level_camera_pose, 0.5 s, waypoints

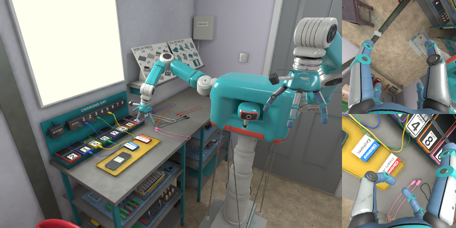R -185 591 1194, -20 97 16, 63 0 77, 21, tips 0 -17 111, 96 0 108, 0 17 111, -96 0 108. L 344 254 535, -1 100 0, -84 -1 55, 126, tips 0 73 123, 73 0 123, 0 -73 123, -73 0 123. Base. Camera 741, -1 42 91, 100 2 0
R454648548480597516563500577021t500500500i500500500m500500500r500500500 L586563384499600500416499555126t500500500i500500500m500500500r500500500 B500500500

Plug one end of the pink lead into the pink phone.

R480660547500600501570500571021m500501500
